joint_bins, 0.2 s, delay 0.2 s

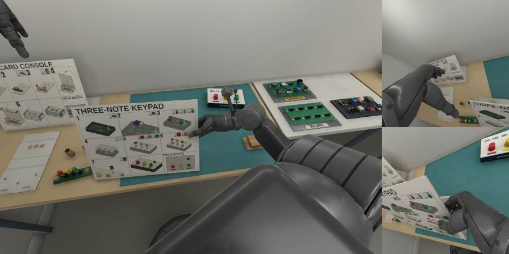R joints -22 33 20 131 62 -67 73, 339 -249 155, 21 88 -44, 75 -43 -50, 26, tips 15 26 125, 21 67 125, 4 67 125, -12 68 122, -28 70 109. L joints 88 1 -33 65 27 -108 31, 602 58 466, 0 0 -100, -100 0 0, 96, tips 15 12 123, 21 -106 124, 4 -106 125, -13 -107 122, -28 -104 102. Torso joints 361. Base. Head -35 52. Camera 55 -45 644, 50 -35 -79, -57 -82 0

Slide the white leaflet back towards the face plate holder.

128 128 128 128 128 128 128 55 128 132 128 128 125 128 128 125 128 128 125 128 128 125 128 128 128 128 128 128 128 128 255 128 128 128 128 128 128 128 128 128 128 128 128 128 128 128 128 128 128 128 128 128
